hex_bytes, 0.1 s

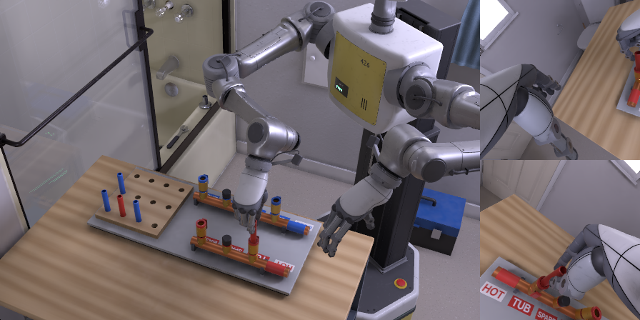R 30 1054 996, 0 100 -1, -42 0 -91, 4, tips 16 35 134, 18 61 135, 7 49 68, -11 46 60. L 228 927 856, 0 100 0, 86 0 52, 104, tips 9 10 133, 25 -112 135, 6 -113 135, -11 -113 131. Base. Camera 1230, 0 64 76, 100 0 0

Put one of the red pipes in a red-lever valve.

800800800800800800F4C800800800800800800800800800800800800800800800800800800000800800800800800800800800800800800800800800800
